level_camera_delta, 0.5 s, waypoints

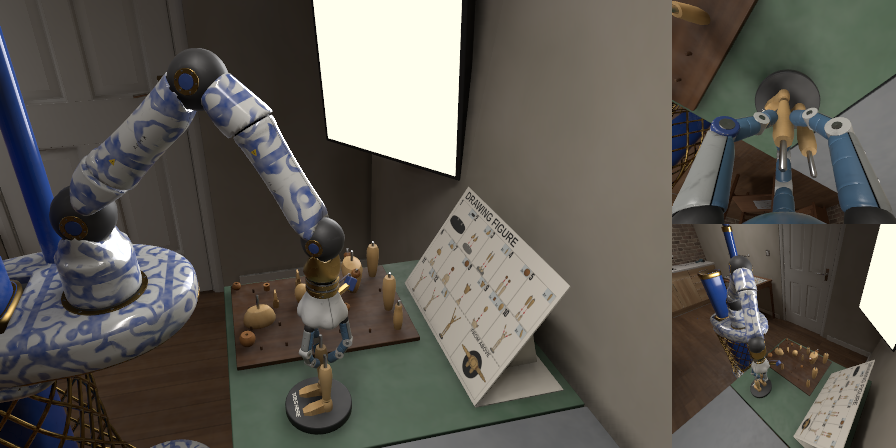R -40 714 764, -3 100 -3, 42 -2 -91, 19, tips 0 -17 146, 14 8 146, -18 10 146. Base. Camera 828, -1 49 87, 100 2 0

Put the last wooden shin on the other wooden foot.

R500509500500500500485t500509496i488494494m513493493 B500500500
